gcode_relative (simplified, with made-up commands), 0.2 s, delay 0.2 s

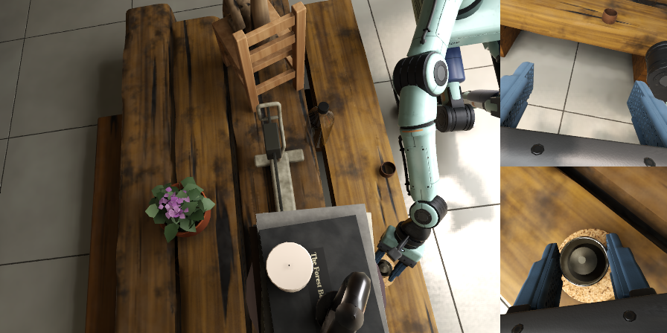R 589 -420 74, 47 -39 -79, -64 -77 0, 45. L 356 70 162, 5 -91 -42, -100 -5 0, 94. Camera 651 -656 1100, -36 -8 -93, 10 99 -12

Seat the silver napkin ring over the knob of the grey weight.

T1 G91 G1 X0.0 Y0.0 Z0.0 A0.0 B0.0 C0.0 S71.8
